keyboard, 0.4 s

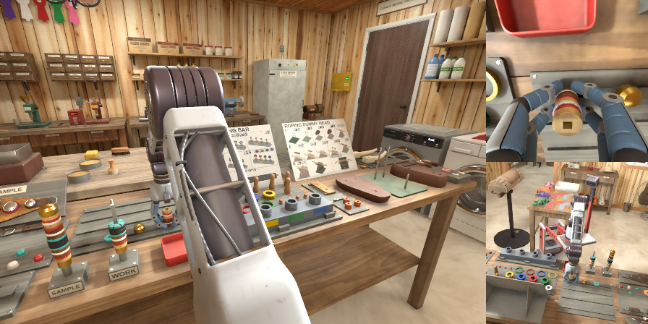R -250 444 675, -1 100 -1, -92 -1 -40, 10, tips 19 -13 146, 18 14 146, -18 13 146, -18 -14 146. Base. Camera 468, 0 33 95, 100 0 0

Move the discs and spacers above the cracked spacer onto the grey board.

> z8 thumb 0 -5 0 index 0 5 0 middle 0 6 0 ring 0 -5 0
